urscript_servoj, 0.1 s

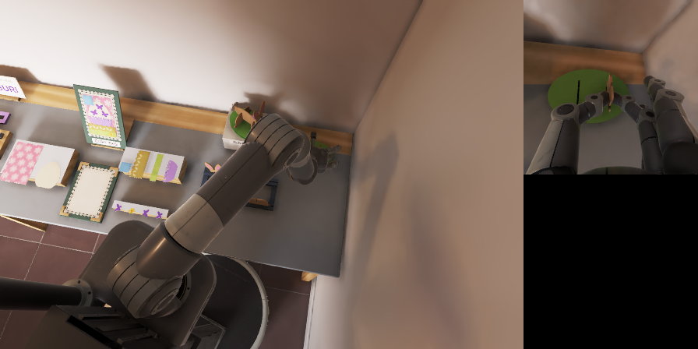R joints 17 72 -1 94 -11 -32 86, 734 -176 68, 66 -6 -75, 17 -96 23, 0, tips 0 -12 174, 30 67 187, 0 7 177, -30 67 187. Torso joints 956. Base. Camera 114 -244 1308, 33 17 -93, 46 -89 0
servoj([0.3020, 1.2491, -0.0136, 1.6357, -0.1919, -0.5517, 1.5060])
rq_move(255)
set_thumb([0.000, -0.012, 0.174])
set_index([0.030, 0.067, 0.187])
set_middle([0.000, 0.007, 0.177])
set_ring([-0.030, 0.067, 0.187])
set_torso([0.956])
set_base([0.000, 0.000, 0.0000])

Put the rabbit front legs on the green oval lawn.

servoj([0.2937, 1.2641, -0.0199, 1.6252, -0.1630, -0.5708, 1.5029])
set_thumb([0.000, 0.009, 0.163])
set_middle([0.000, -0.027, 0.156])
set_base([0.000, 0.000, 0.0001])
